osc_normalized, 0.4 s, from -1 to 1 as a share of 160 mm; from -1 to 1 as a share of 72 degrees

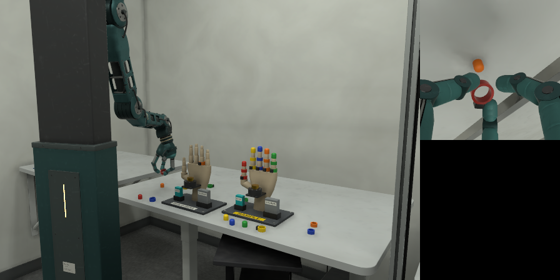R 473 22 93, 21 37 -91, 11 91 40, 25, tips 0 -22 152, 15 8 151, -20 12 152. Base. Camera -947 -744 459, 93 34 -14, 34 -94 0

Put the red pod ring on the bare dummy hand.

[0.090, -0.052, 0.103, 0.093, -0.034, -0.392, 0.86, 0.000, 0.000, 0.000, 0.000, 0.000, 0.000, 0.000, 0.000, 0.000, 0.000, 0.000, 0.000]
